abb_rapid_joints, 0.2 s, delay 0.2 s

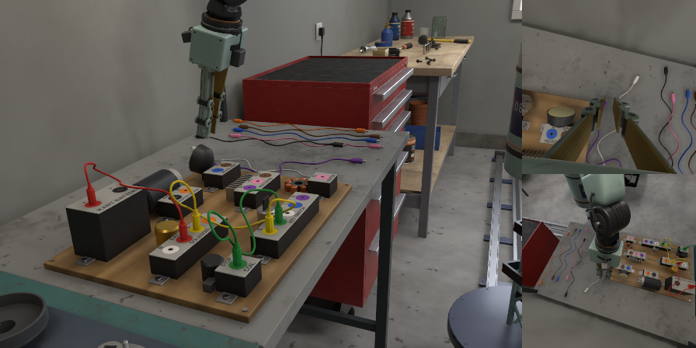R joints 3 52 95 -32 25 59, 921 -124 107, 18 -23 -96, -57 -82 9, 22. Torso joints 260. Base. Camera 1008 1030 397, -17 -92 -34, -98 20 -5
MoveAbsJ [3.1,52.0,95.4,-32.3,24.6,59.4], vmax, fine, tool0;
g_MoveTo 21.9;
Set_torso [259.9];
Set_base [0.0,0.0,0.0];

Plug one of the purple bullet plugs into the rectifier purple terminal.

MoveAbsJ [3.7,52.5,95.6,-31.4,22.9,35.3], vmax, fine, tool0;
Set_base [-0.1,-0.1,0.0];
